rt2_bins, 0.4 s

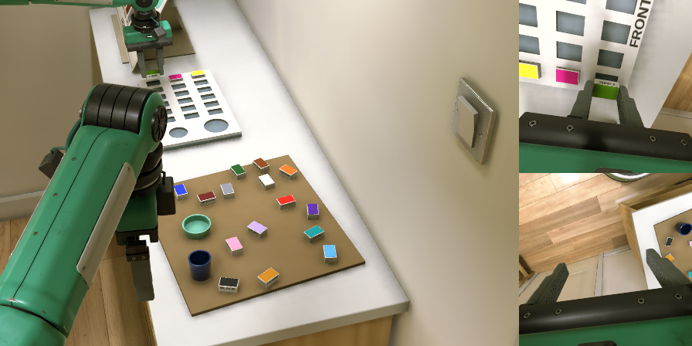R 438 -244 328, 0 0 -100, 0 100 0, 110. L 429 698 53, 1 -1 -100, -98 -18 0, 33. Camera 505 -909 974, 9 78 -62, 99 -13 -1

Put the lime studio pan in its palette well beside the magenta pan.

0 128 128 128 128 128 128 0 128 128 125 128 128 128 197
